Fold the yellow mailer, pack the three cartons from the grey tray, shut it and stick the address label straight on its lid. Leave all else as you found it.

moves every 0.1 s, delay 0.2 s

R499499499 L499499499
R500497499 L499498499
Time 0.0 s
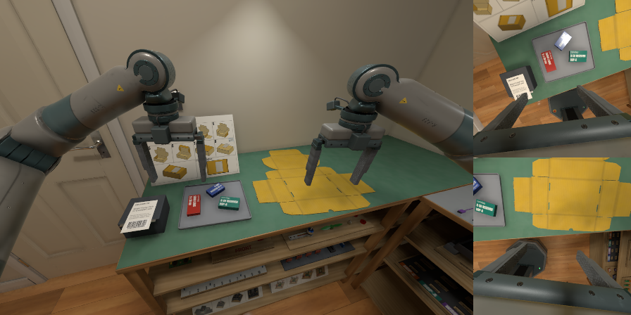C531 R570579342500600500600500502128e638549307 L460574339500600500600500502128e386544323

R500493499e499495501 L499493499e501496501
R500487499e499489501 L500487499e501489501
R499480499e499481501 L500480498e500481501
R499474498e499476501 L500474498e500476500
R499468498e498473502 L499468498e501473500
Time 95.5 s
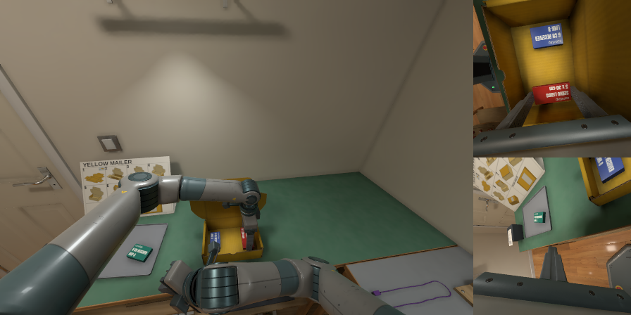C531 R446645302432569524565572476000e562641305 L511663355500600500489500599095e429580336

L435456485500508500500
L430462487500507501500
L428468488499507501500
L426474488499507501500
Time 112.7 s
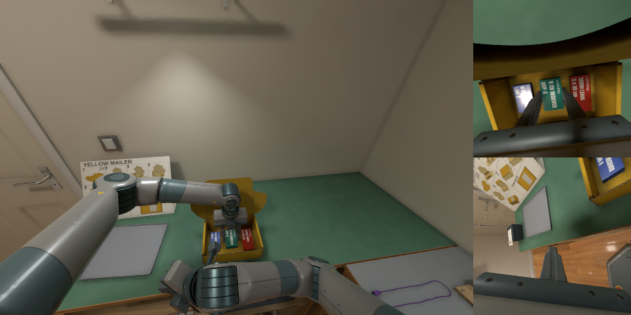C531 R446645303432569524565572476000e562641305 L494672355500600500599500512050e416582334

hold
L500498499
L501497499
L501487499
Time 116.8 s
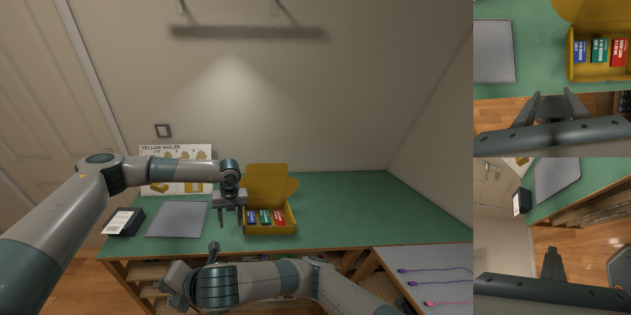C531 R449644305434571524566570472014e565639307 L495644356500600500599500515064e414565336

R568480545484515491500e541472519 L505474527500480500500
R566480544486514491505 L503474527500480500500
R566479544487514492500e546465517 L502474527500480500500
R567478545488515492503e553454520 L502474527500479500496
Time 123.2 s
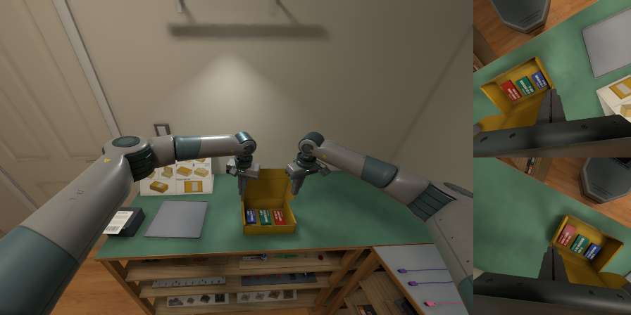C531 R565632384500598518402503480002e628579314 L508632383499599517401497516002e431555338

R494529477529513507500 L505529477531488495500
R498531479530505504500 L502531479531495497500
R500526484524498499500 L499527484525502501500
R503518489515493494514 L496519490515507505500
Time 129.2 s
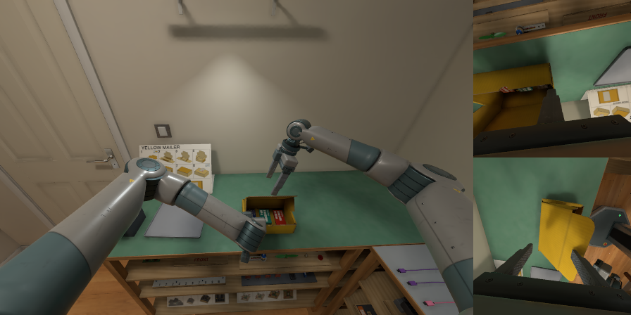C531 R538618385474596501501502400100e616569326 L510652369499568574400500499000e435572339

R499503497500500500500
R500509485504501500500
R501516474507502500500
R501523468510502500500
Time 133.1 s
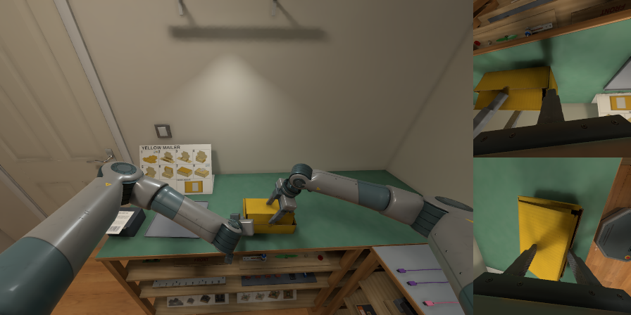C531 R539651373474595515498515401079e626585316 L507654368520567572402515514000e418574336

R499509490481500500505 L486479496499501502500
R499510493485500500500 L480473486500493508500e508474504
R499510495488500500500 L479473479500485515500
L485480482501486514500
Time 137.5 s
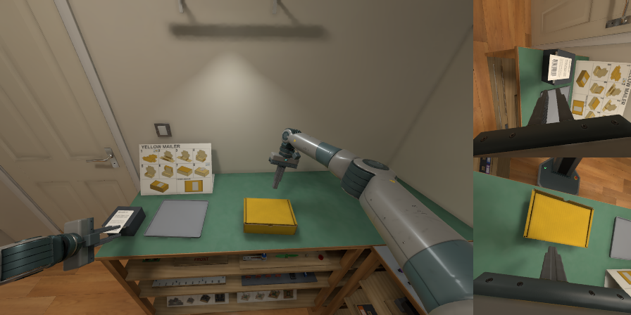C531 R549639404479595479402478501000e591572337 L379645345502570571486430570020e334564230

L488502496
L496500498500501503497
hold
hold
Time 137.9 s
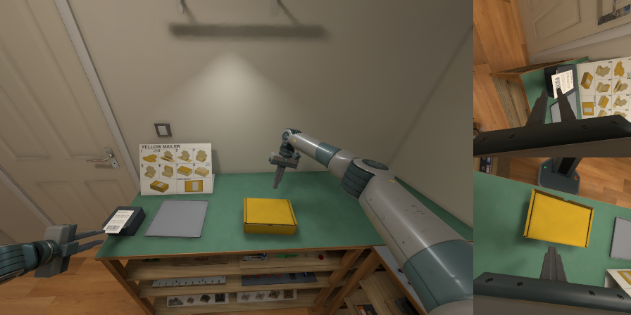C531 R549639404479596480402478501000e591572337 L369647343502571571501429571025e334564225

L501499499500500500500
hold
hold
hold
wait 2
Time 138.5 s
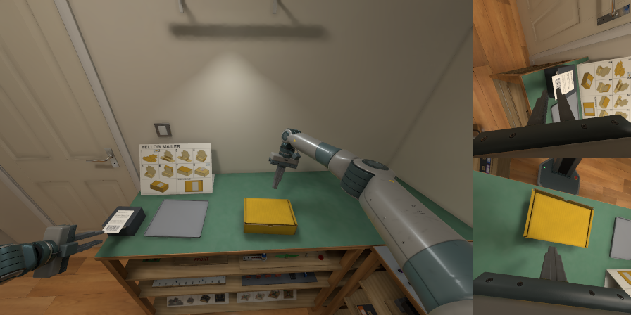C531 R549639404479596480402478501000e591572337 L369647343501571571501429571022e334564225

R503500499 L503498499
hold
R503500499
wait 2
R501499498
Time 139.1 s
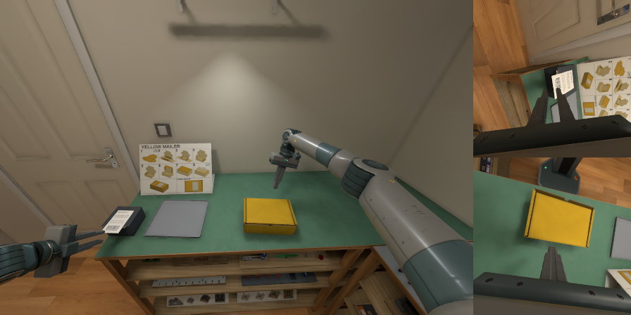C531 R550639404479596479402478501000e591572337 L370647343502571571501429571022e334564226

hold
L501501501
L501510508
L501518516
L501518522
L501512524
L501505521
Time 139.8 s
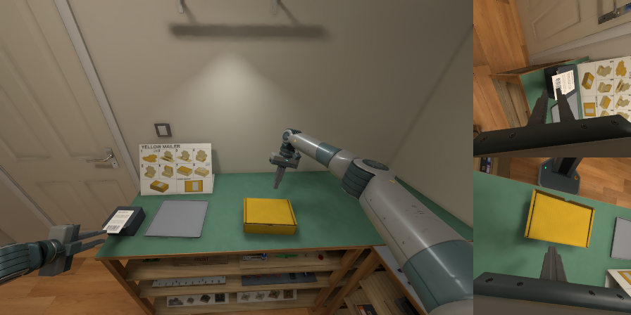C531 R550639404479596480402478501000e591572337 L370651347502571571501429571022e334565233

L501500516500500500478
L501498509
L501496504
L500496504
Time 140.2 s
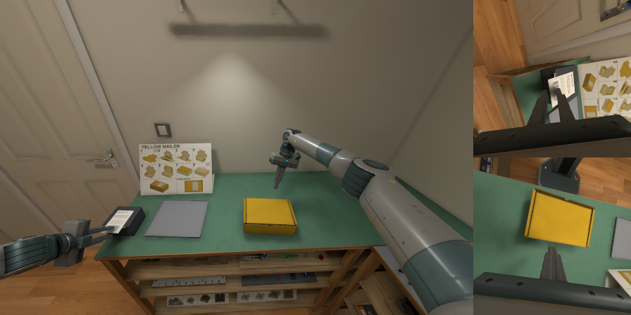C531 R550639404479596479402478501000e591572336 L370654353502571570501430571009e334565238

L500497503
L500493504
L501488504
L501483503
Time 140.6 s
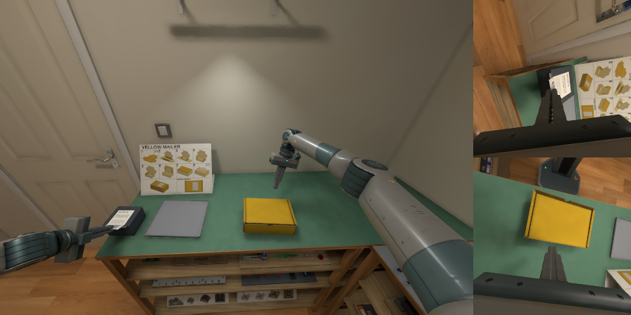C531 R549640404478596480402478501000e590572337 L369650355502570572501428570002e334565239

L501474504
L501463506
L502460505501500501500
L502458505503500501500
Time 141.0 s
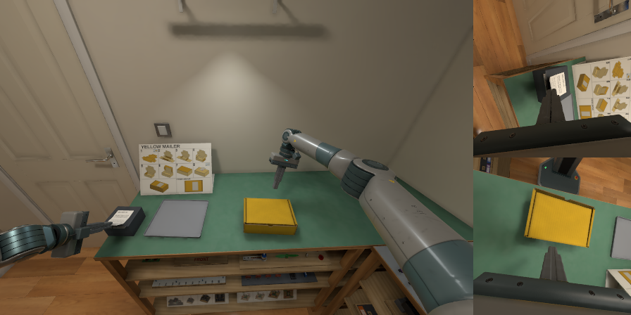C531 R550639404479596479402478501000e592572336 L370644356502571570501430571000e334564237

L501461504505500500500
L500470503505500500500
L501481500
L501491500502500500500
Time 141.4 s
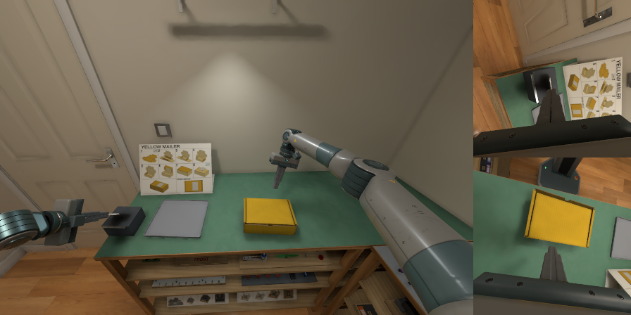C531 R550639404479595479402478501000e591572336 L370630358501569573501427569000e334563233

hold
L501498500
hold
hold
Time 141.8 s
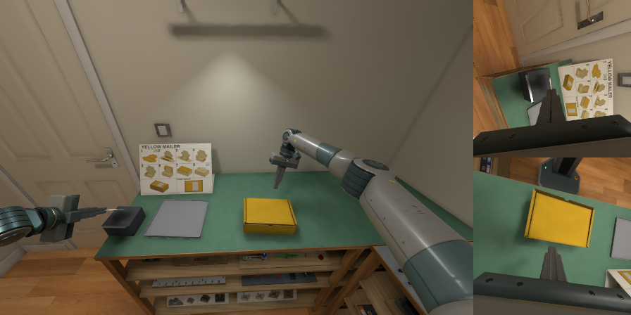C531 R550639404479596480402478501000e591572336 L370627358502567574501426567000e334563233

L529497502
L556496506501500500500
Re495500502 L578496509502501500500e505494560
L581496510
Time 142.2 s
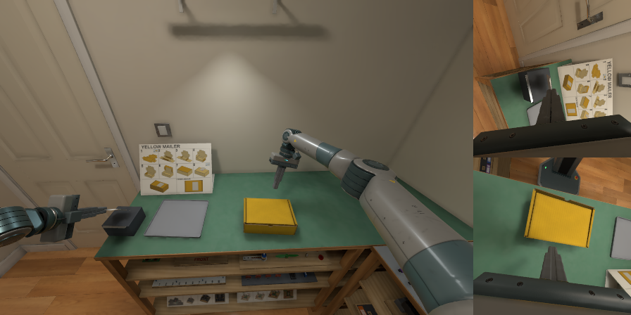C531 R550639404479596480402478501000e592572337 L374627359502567574501426567000e334563238

L580495510502501500500
L579495509
L579496509502501500500
L580496509e535500587
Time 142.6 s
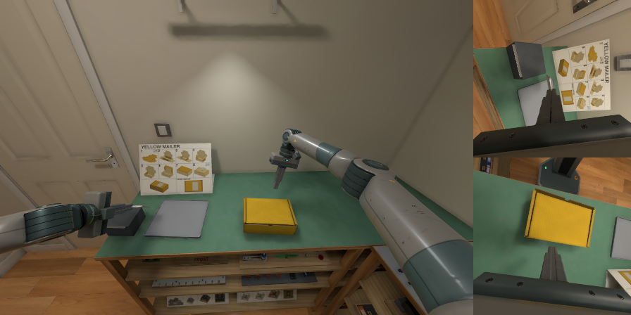C531 R549640404479595479402478501000e591572336 L400626362502565576502424565000e338561260

L580496510e543500588
L581495510502500500500e551499588
L580494509
L580494508502501500500
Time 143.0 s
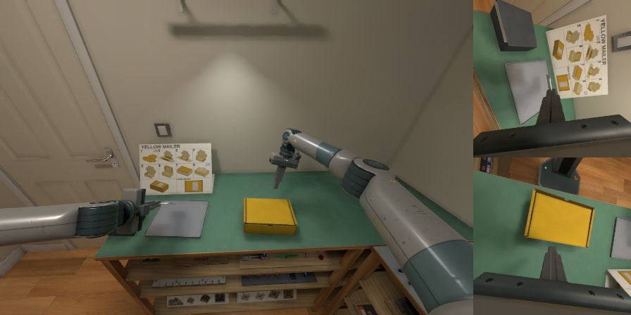C531 R549639404479596480402478501000e592572336 L427625366502564577502423564000e351560290

L579494508e570503571
L579495508502501500500e574503565
L579494508
L579495507
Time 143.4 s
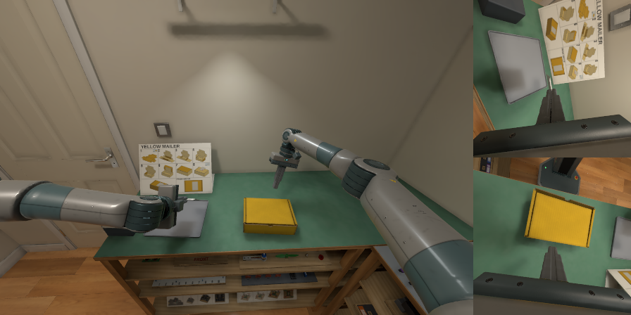C531 R549639403479596480402478501000e592572336 L454623369503563578502422563000e373561314

L579495507502500500500
L579496506e580505537
L580497505502501500500
L580498505502501499500
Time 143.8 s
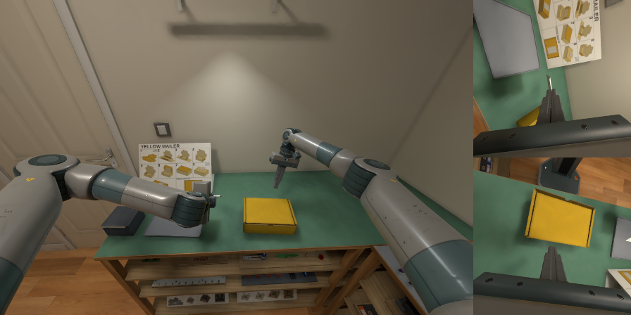C531 R549639403479595479402478501000e591571336 L480622372503561579503421561000e400563330

L579501505502501499500
L577503505502501499500
L577506504502501500500e578504507
L576508504502501500500e578493503
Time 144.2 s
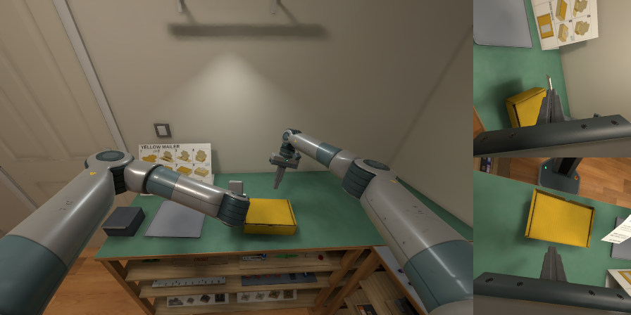C531 R549640403478595479402478501000e591572336 L507623375503560580503420560000e427567337

L572511503502501500500e575497498
L563513503502501499500e562504495
L546511502502501499500
L527508501
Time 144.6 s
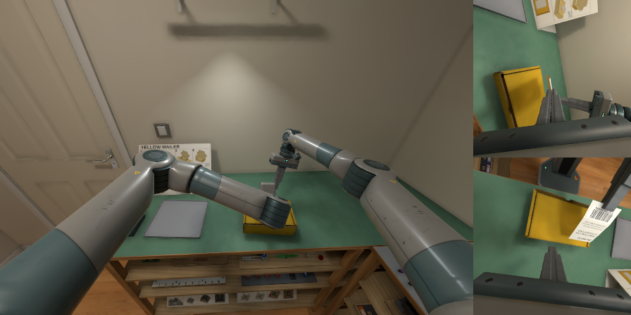C531 R549640403478595479402478501000e591572336 L533626376503558581503419558000e453566337

L511503501
L503500500
hold
hold
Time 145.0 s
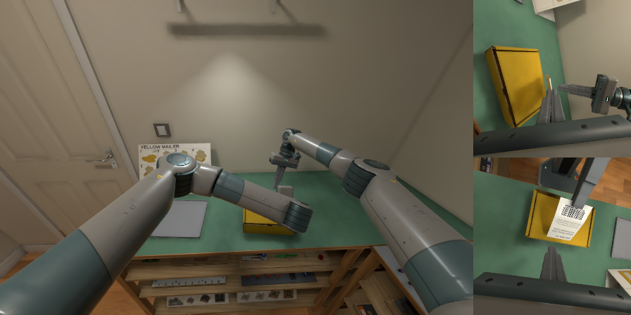C531 R549639403478595480402478501000e591572336 L543629377504557582503418557000e460567336

hold
hold
hold
L497499499
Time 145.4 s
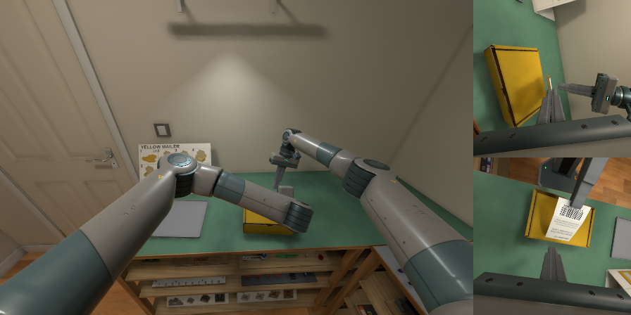C531 R549640403478595480402478501000e591572336 L543629377504557582503418557000e460567336

L496499499
hold
hold
hold
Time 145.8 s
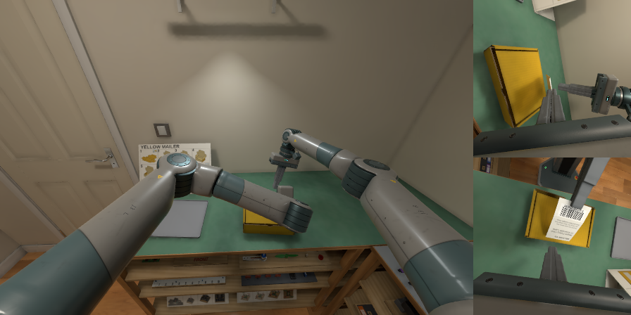C531 R549640403478595479402478501000e591572336 L543629377504557582503418557000e459567336

L499506499
R499499497 L499513500500499500500
R496499491 L499517500
R492500483501501499500 L499517498
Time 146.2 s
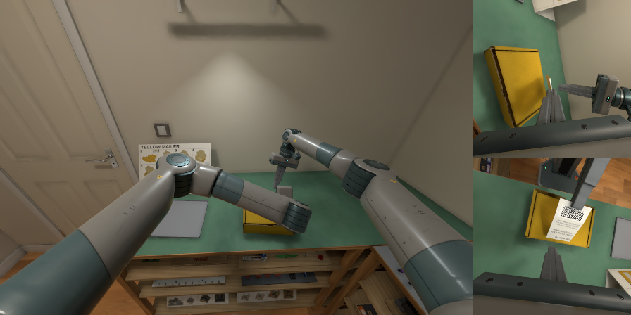C531 R549639403478595480402478501000e591572336 L543630377504557582503418557000e459569336

R489503475 L499518491
R487505469 L498521484
R487509464 L498524480
R488511462 L498525482
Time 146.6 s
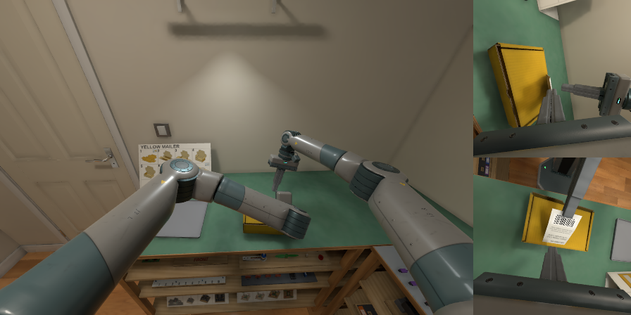C531 R546641397479596481402479501000e598574333 L543637375504557582503418557000e461573336

R491516465 L498524486
R494518471 L499523490
R497521481 L499516494
R498523490 L499508498
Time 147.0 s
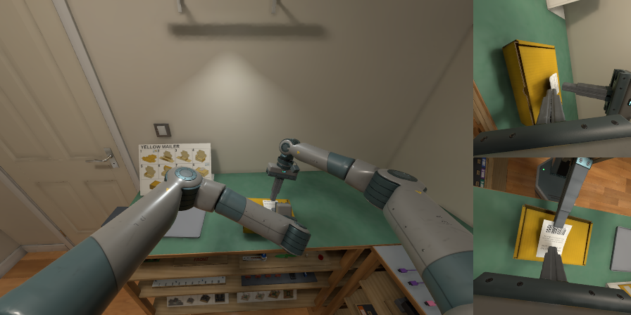C531 R543646386479596481402479501000e607577329 L542646371504557582503418557000e462579335

R499521496
R499518498 L499499500500500500514
R499511498
hold
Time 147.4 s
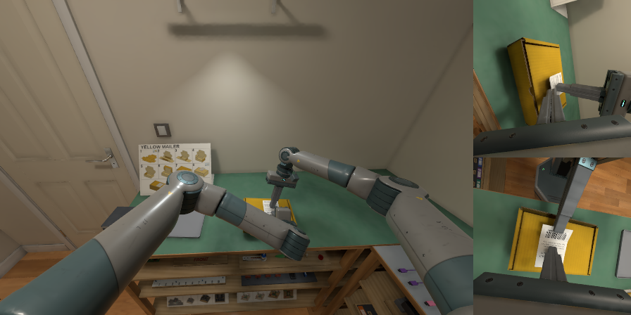C531 R543653383479596481402479501000e607581328 L542648370504557582503418557014e462581334

hold
L499499496
L498498483e508490500
R499506498 L498496471500500500495e511486500
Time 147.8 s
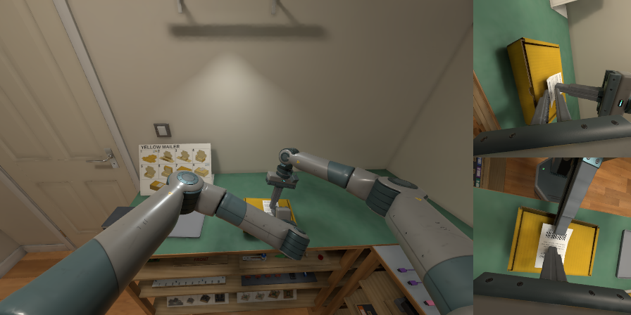C531 R543653384479596481402479501000e607582328 L542648371504557582503418557014e462581335

R499498499 L498491476e509483501
R500489501 L499488494500500500492
R500486509 L500490522
R500486518 L501495540
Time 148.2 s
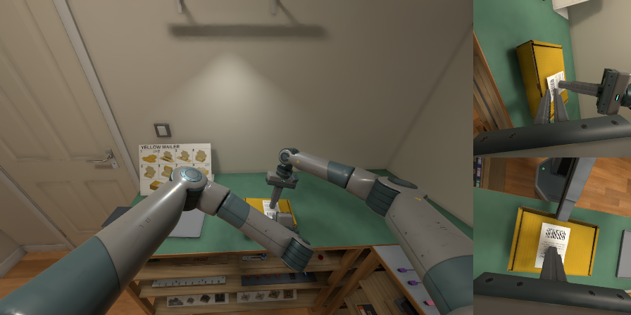C531 R543652384479596481402479501000e607581328 L542646364504557582503418557000e465576335

R499496518 L500504548
R499505512 L500510545
R499513505 L500515532500500500500
R500516501 L500516516
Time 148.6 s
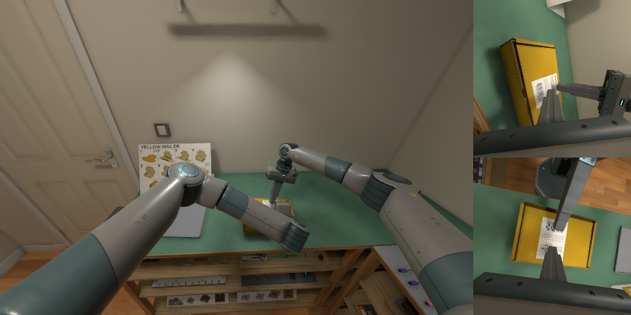C531 R543650389479596480402479501000e603580330 L543646378503557582503418557000e463575335

R500512499 L500515499
L499512486
L498508478
L497505474
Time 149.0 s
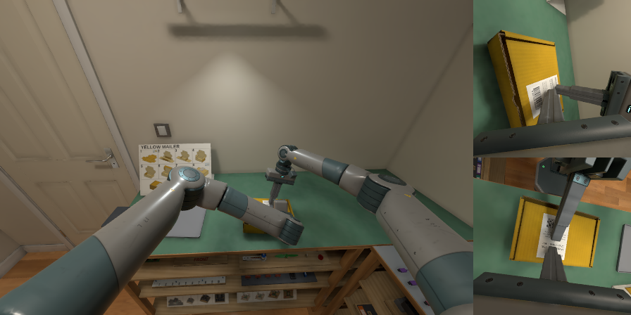C531 R543653390479596481402478501000e602581331 L543652381503557582503418557000e464578335

L498504470
L498504469
L499503476
L499503485
